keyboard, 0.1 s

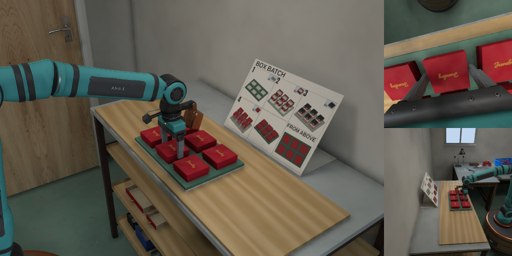R -69 720 1100, 0 100 0, -56 0 83, 95. Camera 780, 0 50 86, 100 0 0

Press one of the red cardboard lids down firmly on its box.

> r4
